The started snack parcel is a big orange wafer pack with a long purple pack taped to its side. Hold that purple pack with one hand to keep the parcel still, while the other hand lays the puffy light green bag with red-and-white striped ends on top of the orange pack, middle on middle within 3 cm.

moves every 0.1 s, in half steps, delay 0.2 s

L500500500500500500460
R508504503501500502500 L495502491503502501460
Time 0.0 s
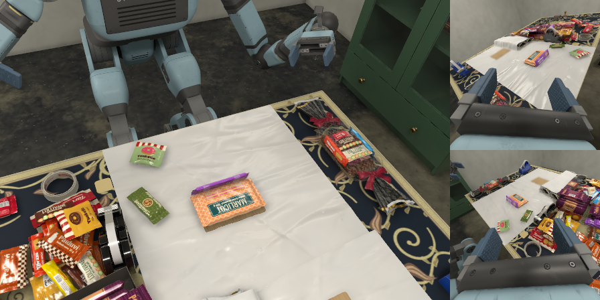C548 R392641407591530473474492404094e309698478 L573659479459514410418538544094e557726579

R520512508503500505500 L489506479507504501460
R539524516503498510500 L480512456513508500460
R561538523504498516500 L469520435519512502461
R574548527505498520500 L461524419523516502500
R579552532507498519500e514496479 L458526413525516501500
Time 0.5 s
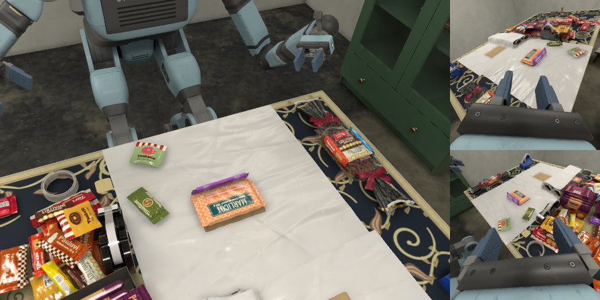C548 R398645410590536474475492403094e309697478 L569661472455521413420534550033e559724576

R580552534507496519500e524498472 L458528413527516500500
R580554534508496521500e529498469 L457530414528518502500
R578556530506498521500e537502468 L457530414528518502500
R578558530506498521500 L457530414528516502500
R578560530508496521500 L457532414527516500500
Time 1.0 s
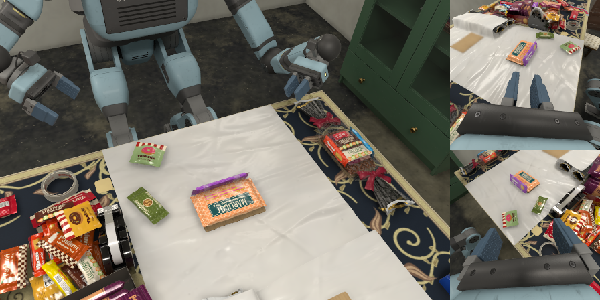C548 R420660418582554479479494402094e313695471 L558669448441539429430518569023e563715557

R574562527508496521500 L456536417525518501500
R572564527505498520500 L455538420526518503500
R571568525505498520500 L453540421528516502500
R568572524508498521500 L452544423527516500500
R563574522508498521500e565526487 L451548426525516501500
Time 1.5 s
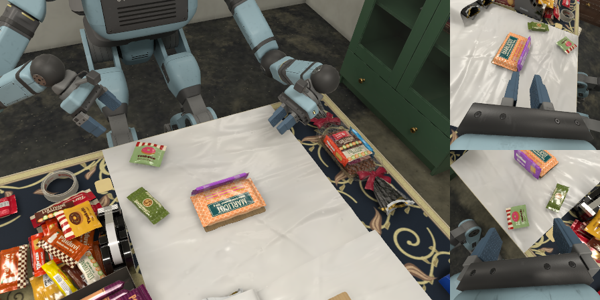C548 R441677426570570485483496402094e328698463 L546679425430554452442497582023e560703536

R556576517505496520500 L451554435525516501500
R547578514505496520500 L453560447525516501500
R533566508505498515500 L461554463521512501500
R520546503503500510500 L473540482513508500500
R509524500501500506500 L486524494506504499500
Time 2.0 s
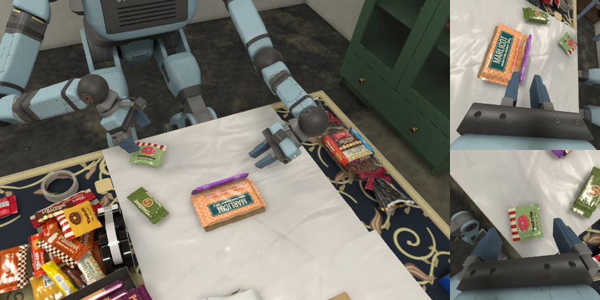C548 R455696431556582491485499401094e344704459 L534692409425561476454478586023e551689516

R503508501
L500502500500500500500
hold
hold
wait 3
R506516499 L494510501
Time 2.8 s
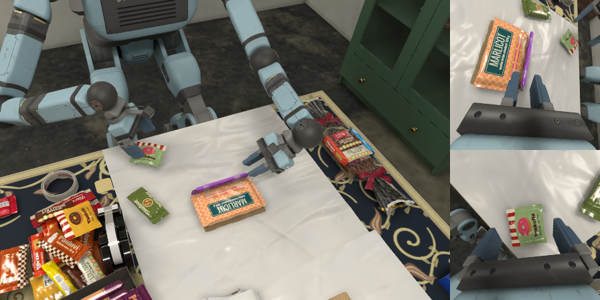C548 R458703431552585492486500401094e346705459 L531698407424563483458473586023e547685512

R511534499 L485522501
R514544497 L482528500
R514542497 L483524502503500501497
R511534499 L486520503501500502496
R506522499 L489516501500500500500
